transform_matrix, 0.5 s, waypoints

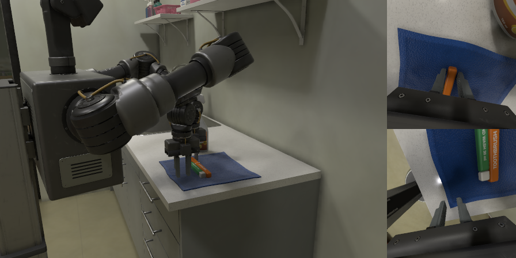R 393 -17 964, 0 0 -100, 98 -18 0, 26. L 535 154 936, 0 0 -100, 98 -18 0, 27. Base. Camera -101 -890 1392, 51 82 -26, 85 -53 -2
right matrix: 0.181 0.984 0.002 0.393 0.984 -0.181 0.000 -0.017 0.001 0.002 -1.000 0.964; gripper: 0.026
left matrix: 0.180 0.984 -0.001 0.535 0.984 -0.180 -0.004 0.154 -0.004 0.000 -1.000 0.936; gripper: 0.027
base: 0.000 0.000 0.000

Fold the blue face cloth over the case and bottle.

right matrix: 0.180 0.984 0.003 0.395 0.984 -0.180 0.001 -0.018 0.001 0.002 -1.000 0.952
left matrix: 0.572 0.820 -0.004 0.525 0.820 -0.572 0.001 0.159 -0.002 -0.004 -1.000 0.968; gripper: 0.026
